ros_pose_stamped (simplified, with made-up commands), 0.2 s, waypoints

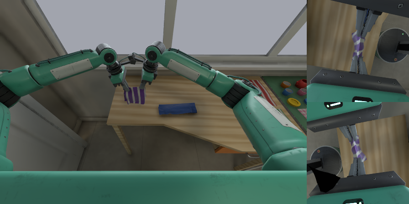R 602 61 926, -1 34 -94, 100 1 -1, 3. L 596 142 915, 0 -25 -97, -100 -2 0, 4. Base. Head 0 52. Camera 131 1 1395, 61 0 -79, 0 -100 0
right_pose: {position: {x: 0.6018, y: 0.0609, z: 0.9261}, orientation: {x: -0.693, y: -0.700, z: -0.118, w: 0.126}}
right_gripper: {position: 0.0026}
left_pose: {position: {x: 0.5960, y: 0.1419, z: 0.9148}, orientation: {x: 0.708, y: -0.695, z: 0.087, w: 0.089}}
left_gripper: {position: 0.0039}
base: {forward: 0.0000, left: 0.0000, turn_left: 0.000}
head: {pan: -0.002, tilt: 0.907}

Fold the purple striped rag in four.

right_pose: {position: {x: 0.6021, y: 0.0612, z: 0.9260}, orientation: {x: -0.693, y: -0.700, z: -0.117, w: 0.125}}
right_gripper: {position: 0.0014}
left_pose: {position: {x: 0.5962, y: 0.1433, z: 0.9145}, orientation: {x: 0.708, y: -0.696, z: 0.086, w: 0.088}}
left_gripper: {position: 0.0009}
base: {forward: -0.0004, left: -0.0037, turn_left: 0.000}
